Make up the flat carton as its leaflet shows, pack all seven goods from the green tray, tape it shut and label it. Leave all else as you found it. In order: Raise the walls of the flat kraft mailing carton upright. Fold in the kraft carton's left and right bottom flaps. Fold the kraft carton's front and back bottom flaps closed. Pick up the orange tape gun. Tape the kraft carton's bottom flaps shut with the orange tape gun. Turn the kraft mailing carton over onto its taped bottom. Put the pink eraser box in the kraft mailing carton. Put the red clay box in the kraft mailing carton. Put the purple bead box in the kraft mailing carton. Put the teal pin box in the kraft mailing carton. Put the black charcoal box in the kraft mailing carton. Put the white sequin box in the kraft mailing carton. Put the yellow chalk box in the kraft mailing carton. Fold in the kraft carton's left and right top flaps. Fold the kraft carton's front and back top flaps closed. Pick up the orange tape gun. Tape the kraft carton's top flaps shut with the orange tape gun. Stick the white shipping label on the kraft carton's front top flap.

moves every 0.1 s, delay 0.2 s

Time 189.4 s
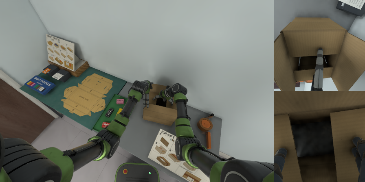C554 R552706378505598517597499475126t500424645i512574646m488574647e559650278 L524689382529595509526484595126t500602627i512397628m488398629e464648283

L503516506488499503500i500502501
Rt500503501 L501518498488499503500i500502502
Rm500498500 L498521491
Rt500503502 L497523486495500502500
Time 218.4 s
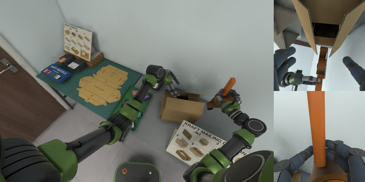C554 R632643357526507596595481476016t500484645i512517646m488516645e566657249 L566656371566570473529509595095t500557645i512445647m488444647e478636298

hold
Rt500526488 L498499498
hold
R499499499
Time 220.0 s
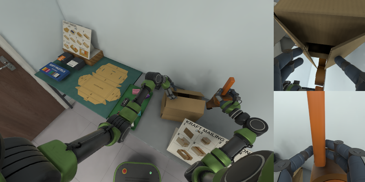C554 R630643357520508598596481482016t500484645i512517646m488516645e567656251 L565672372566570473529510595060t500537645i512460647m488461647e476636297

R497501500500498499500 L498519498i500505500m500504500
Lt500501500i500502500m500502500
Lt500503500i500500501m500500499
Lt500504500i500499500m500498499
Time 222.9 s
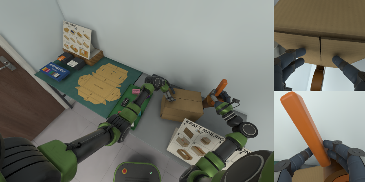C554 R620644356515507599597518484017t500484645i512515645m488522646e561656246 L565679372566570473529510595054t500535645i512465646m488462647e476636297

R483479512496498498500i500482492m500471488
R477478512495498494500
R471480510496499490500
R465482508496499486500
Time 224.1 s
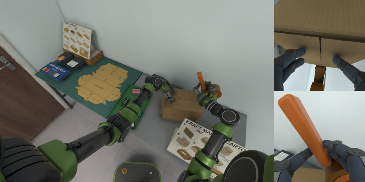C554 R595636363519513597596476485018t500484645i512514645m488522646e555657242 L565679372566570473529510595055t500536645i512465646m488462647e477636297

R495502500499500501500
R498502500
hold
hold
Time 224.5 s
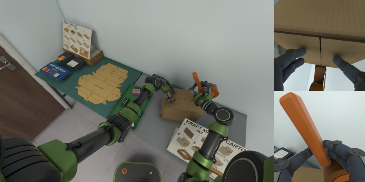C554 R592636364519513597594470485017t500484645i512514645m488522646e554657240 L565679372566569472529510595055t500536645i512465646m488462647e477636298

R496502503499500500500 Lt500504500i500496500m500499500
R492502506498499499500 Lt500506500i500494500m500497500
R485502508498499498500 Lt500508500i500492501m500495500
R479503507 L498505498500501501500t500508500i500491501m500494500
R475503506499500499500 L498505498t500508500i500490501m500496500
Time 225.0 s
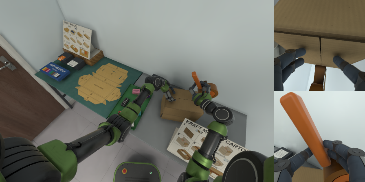C554 R591636365519513597594469486017t500484645i512515645m488522646e554657240 L565679372566569473529510595057t500537645i512465646m488462647e477636298

R473503505500500499500 L496502499t500508501i500489501
R471503505i500484493m500471487 L486487506500500502500t500509501i500490501
R471503505500500500500 L475468516501500503500t500508501
R469503506 L472448529502499506500i500501500
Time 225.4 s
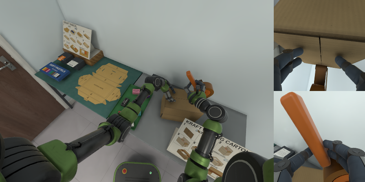C554 R583637367520514597593465486017t500484645i512515645m488522646e554657239 L565679372566570472530510595069t500542645i512456647m488457647e477636298

R468502505 L476435537504499508500t500499500
R466502505500499501500 L484429542505499510500t500497500
R467502505 L491427545506499511500
R466502505500500501500 L496426547506498512500i500501500
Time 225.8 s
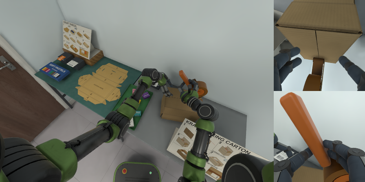C554 R575638369520514597592464486017t500484645i512514645m488522646e554657236 L558667379563574474529509595076t500549646i512454647m488456647e476633301

R464502506500500500500 L498427548507497512500
R460503507 L498428546507496512500
R455504508499500500500 L498430543507496512500
R452504508499500499500 L498435538507495511500
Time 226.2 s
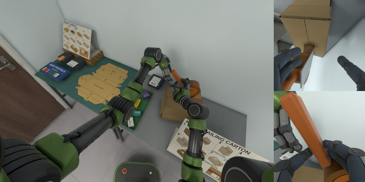C554 R564638371520514597592463486017t500484645i512514645m488522646e554656235 L555644394553582480526507596073t500546646i512455647m488456647e481618314

R451504508 L498444532507495509500
R450504508500499499500 L499461521505497506500
R450505508500499499500
R450505508500499499500
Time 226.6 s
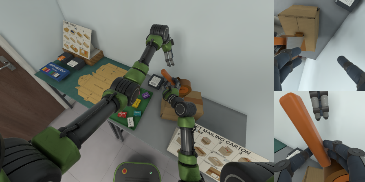C554 R550639373521514597590460486017t500484645i512514645m488522646e556657236 L555623408543589488521503598073t500546646i512456647m488456647e487597324

R450504509499500498500
R452504508498500494500 L498499499
R455504508497500486500
R460504507493499468500
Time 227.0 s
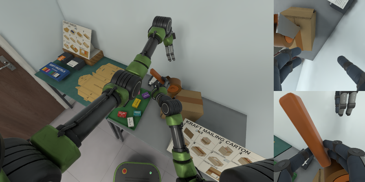C554 R533641376521514597588455487017t500484645i512514645m488522646e555657243 L555618411541591491519501598073t500546646i512456647m488456647e488591325

R465503506490499453500
R463507506490500451500
R458515507492500458500
R455524507494500466500t500527486i500481492m500478490
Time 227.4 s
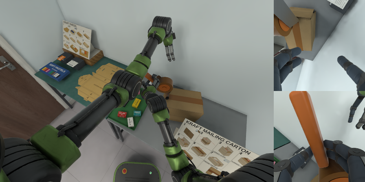C554 R521642379524513596572431491016t500484645i512516645m488518645e552656250 L555618411541591491519501598073t500546646i512456647m488456647e488592325

R457531506495500471500
R462536505495500474500
R468539504495500476500
R476538503495500479500
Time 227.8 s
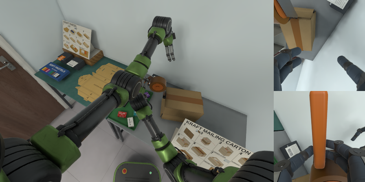C554 R509650381529509595537407497016t500484645i512517646m488516645e544654258 L555618410541591491519501598073t500546646i512456647m488456647e489592325

R483535501496500482500
R491524500498500488500
hold
Ri500479492m500480491
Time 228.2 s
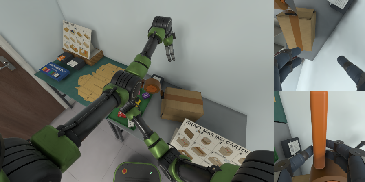C554 R500662382532506595514401501016t500484645i512517646m488515645e538653263 L555618410541591491519501598073t500546646i512456647m488456647e489592325

L500499498
R499499499499500498500
hold
R499498499
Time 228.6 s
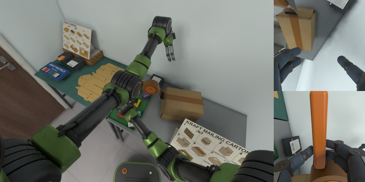C554 R499665382532505595510400502016t500484645i512518646m488516645e537652263 L555618410541591491519501598073t500546646i512456647m488456647e489592325

hold
hold
hold
hold
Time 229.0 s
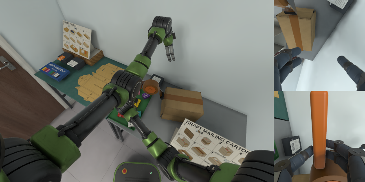C554 R499665383532506595509400503016t500484645i512518646m488516645e537652263 L555618411541591491519501598073t500546646i512456647m488456647e489592325

R501499499 L500499497
hold
R501499499
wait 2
L508510488500497503500t500496500i500505500m500505500
L516521478499495505500
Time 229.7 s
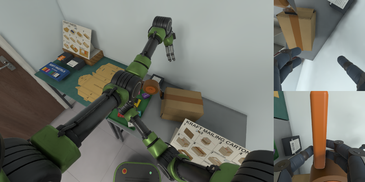C554 R499666383532506595509400503016t500484645i512518646m488516645e537652263 L555618410541591491519501598073t500546646i512456647m488456647e489592325

R500499498 L525533466498493508500t500496500i500505500m500504500
L529539461498491509500i500502500
L532544456498490509500t500491498i500507499m500507499
Ri500478491m500481492 L533547453498490509500t500497500i500502500m500502500
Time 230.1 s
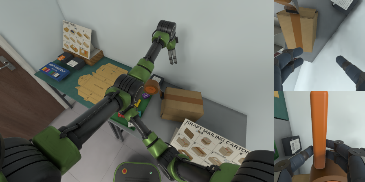C554 R499666383532506595509400503016t500484645i512518646m488516645e538652263 L559624405537592492515503599065t500542646i512460647m488460647e492596321

L532548451499490508500t500500499i500499500m500499500
L532549451499490508500t500503500i500497500
L530551450500489507500t500502500i500498500m500498500
L529552451501490506500
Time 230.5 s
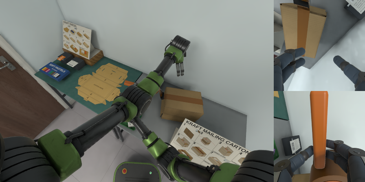C554 R499666383532506595509400503016t500484645i512518646m488516645e537652263 L570641390528596493502506600059t500539645i512462647m488462646e501605310

L526553453501491505500
L523554457501492504500
L518550465502493502500
L512545474502495501500
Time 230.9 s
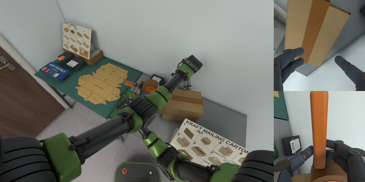C554 R499666383532506595509400503016t500484645i512518646m488516645e537652263 L579656377523597496492506600062t500540645i512461646m488461646e505609302

L507536483
L503531490
L500526495500499500500
L499523497
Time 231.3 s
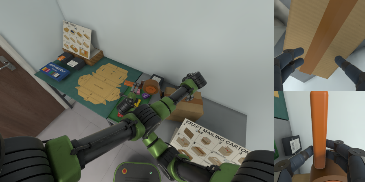C554 R499666383532506595509400503016t500484645i512518646m488516645e537652264 L584671368521598499486504599062t500540645i512461646m488461646e508612296

L499515498
hold
hold
hold
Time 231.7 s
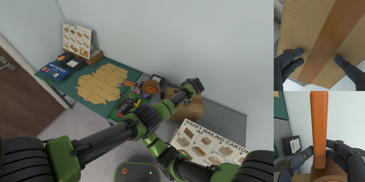C554 R499666383532506595509400503016t500484645i512518646m488516645e537652263 L585679367520598499485504599062t500540645i512461646m488461646e509611296

hold
hold
L499502499
L499503499
L499504498t500501501
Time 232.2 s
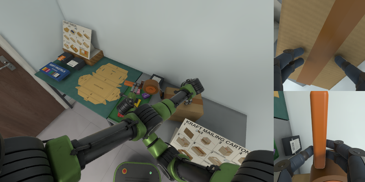C554 R499666383532506595509400503016t500484645i512518646m488516645e537652264 L585679367521598500485504599062t500540645i512461646m488461646e509611297

hold
L499505498
hold
hold
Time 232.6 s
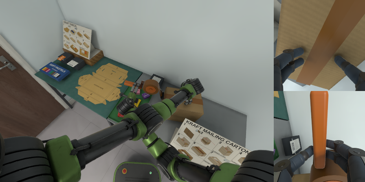C554 R499666383532505595509400503016t500484645i512518646m488516645e538652264 L585679367521598500485503599061t500539645i512461646m488461646e509610297

hold
R502504500501500499500
R503509500502500500500 Lt500502501
R505513499503500500500i500477490m500482493 Li500501501
R505513499503499500500
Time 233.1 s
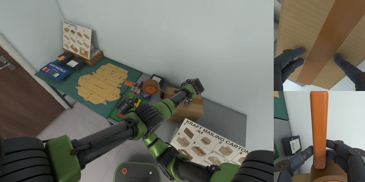C554 R499666383532505595509400503016t500484645i512518646m488516645e538652264 L585679368521598500484503599061t500539645i512461646m488461646e510610297

R507511499502499498500
R508510498500500496500 Li500500501
R507507498499500493500
R505505498498500490500 Lt500502500
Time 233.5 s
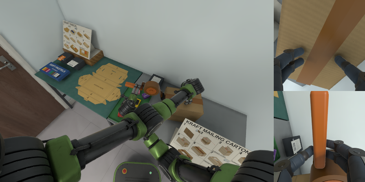C554 R501671383531502595509400499016t500484645i512518646m488516645e540653263 L585679368521598500484503599062t500540646i512462647m488461646e510610297

R503505499498500490500
R503506499498500491500
R503508499499500493500
R503510498 Li500499500
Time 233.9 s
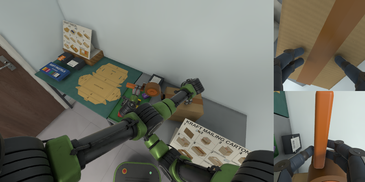C554 R503672383531501595503400501016t500484645i512518646m488515645e540653262 L585679368521598500485503599062t500540646i512462647m488461646e510610297

R503512498
R503511499
R503508499
Rt500527486i500474489m500483493
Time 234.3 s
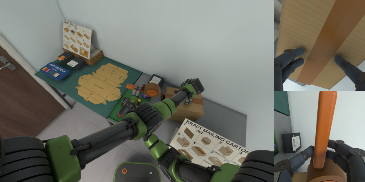C554 R503675383531500595498400501016t500484645i512519647m488515645e539653263 L586679367521598500485503599062t500540646i512461647m488461646e510610297

L498506498
R502500499
Lt500502500
hold
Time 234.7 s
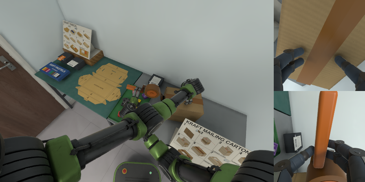C554 R503678383531500595498400501016t500484645i512519647m488515645e539653263 L586679368521598500485503599062t500540645i512461646m488461646e510610297

R500498500 L498500498t500509500i500492500m500494500
R495494501501500498500 L498488498t500510500i500491500
R489489502502500499500 L498472498t500511500i500490500
R484484502503499500500 L500455498t500505500i500497500m500497500
R480480502503499503500 L502444497t500499500i500501500
R478475502503500505500 L505439496t500496500
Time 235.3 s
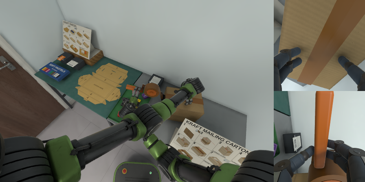C554 R500676383531499595499400500016t500484645i512519647m488516645e537652263 L585675367520598499485504599078t500550645i512453647m488456646e508612296

R478469502503500508500 L509435496
R479465503503500510500 L512433496
R483458503503500512500 L514432495
R487451502503500513500 L514433495
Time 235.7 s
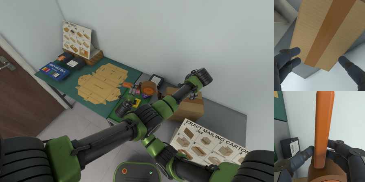C554 R495670384531498595504400497016t500484645i512519647m488516645e535651265 L587659367521598499485504599075t500547645i512454647m488455646e510610296

R491446500503500515500 L512443495
R492443499504500516500 L507463497
R494451499503500513500
R496468499502500508500 L499494498
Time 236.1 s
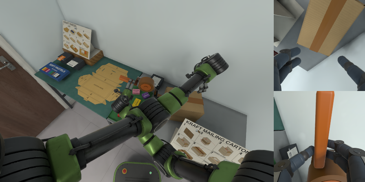C554 R490656385531500595520402494016t500484645i512519647m488516645e533650266 L591638366521598499485504599075t500546645i512454647m488455646e514601298

hold
R499494499
Ri500474488
hold
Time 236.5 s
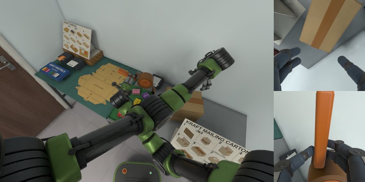C554 R489644385531502595532406491016t500484645i512519647m488516645e532650268 L592633365520598499485504599075t500546645i512454647m488455646e516598298

hold
R499495499e500495501 L499495499e500493501
R499487499e500488501 L499487499e500486501
R499478499e500480501 L499477499e500477502
R499469499e499474502 L499469498e501471502
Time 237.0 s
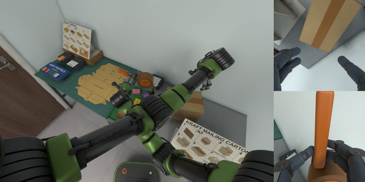C554 R489643385531502595533406491016t500484645i512519647m488516645e532650268 L592633365520598499485504599075t500546645i512454647m488455646e516598298

R499466498e499472502 L499466498e501469502
R499467498e499472502 L499468498e500469501
R499470498e499472501 L498470498e500470501
R499470499e500471501 L498471499e500470501
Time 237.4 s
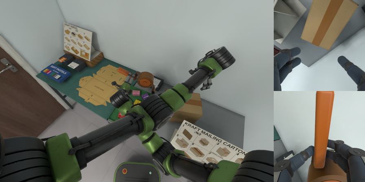C554 R489642385531502595532406491016t500484645i512519647m488516645e532650268 L592632365521598499485504599075t500546645i512454647m488455646e516598298

R499470499e500471501 L498471499e500470501
R499472499e500471501 L499473499e500470501
R499478499e501473500 L499479498e499473501
L499487498
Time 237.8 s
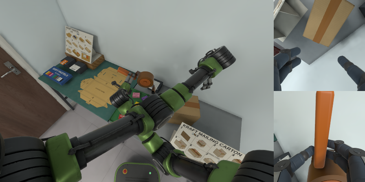C554 R489642385531502595532406491016t500484645i512519647m488516645e532649268 L592632365520598499485504599075t500546645i512454647m488455646e516596298

hold
hold
hold
B501499499
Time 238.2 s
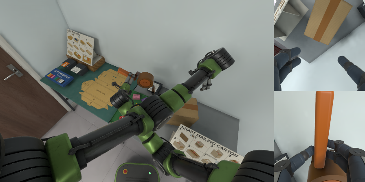C554 R489644385531502595533406491016t500484645i512519646m488516645e532650268 L592634365520598499485504599075t500546645i512454647m488455646e516598298

B504491494
B509478486
B514463478
B518454473
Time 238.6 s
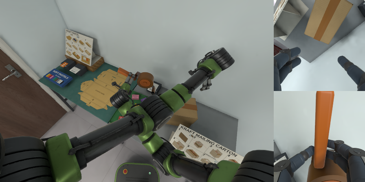C554 R490643386531501595532406491016t500484645i512519647m488516645e536650269 L593633366521598499485504599075t500546645i512454647m488455646e519598299

B520449470
Ri500474487m500483494 B520450470
B517457474
B512470481
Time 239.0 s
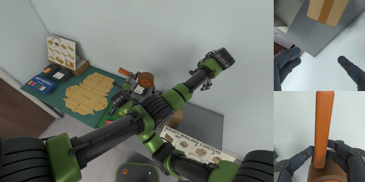C554 R490644385531502595533406491016t500484645i512519646m488516645e529650267 L593634365520598499485504599075t500546645i512454647m488455646e512597297

B506485490
hold
hold
hold
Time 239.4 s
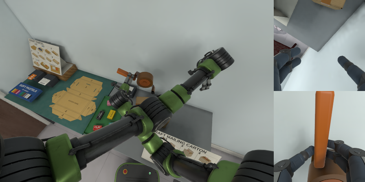C554 R487643384531502595533406492016t500484645i512518646m488516646e528650267 L590634365520598499485504599075t500546645i512454647m488455646e511600297

hold
hold
hold
hold
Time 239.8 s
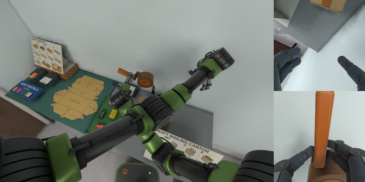C554 R490643385531502595532406491016t500484645i512518646m488516646e534650268 L593633366521598499485504599075t500546645i512454647m488455646e518598299

hold
hold
hold
hold
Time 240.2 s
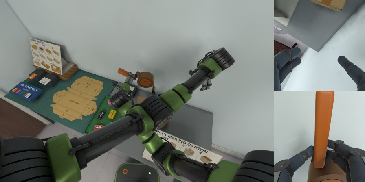C554 R489643385531502595533406491016t500484645i512518646m488516646e531650268 L592633365520598499485504599075t500546645i512454647m488455646e515598298

hold
hold
R512504500501498499500 L495486499t500505500i500495500m500495500
R522509500502496499500 L488473499t500513500i500487500m500486500
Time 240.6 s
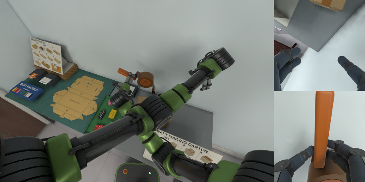C554 R489643385531502595532406491016t500484645i512518646m488516646e532650268 L592633365521598499485504599075t500546645i512454647m488455646e516598298

R531514500502494499500 L481462499t500515500i500486500m500485500
R535514500503493500500 L477460499
R540516501503493500500 L470464500500498502500t500505500
R543517501503493500500 L462470501500497504500i500498500
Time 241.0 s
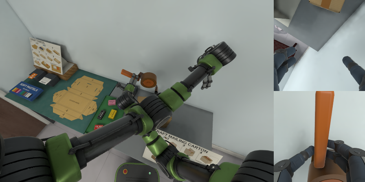C554 R497647386526500597533406491016t500484645i512518646m488516646e539653263 L588624366521598499485504599102t500560646i512442647m488441647e515599299

R547518500502494500500 L450481502500494506500
R549518499502494500500 L438492502500492507500
R552518498502495501500 L430504502500491507500
R554518497501495501500 L426514501500490506500
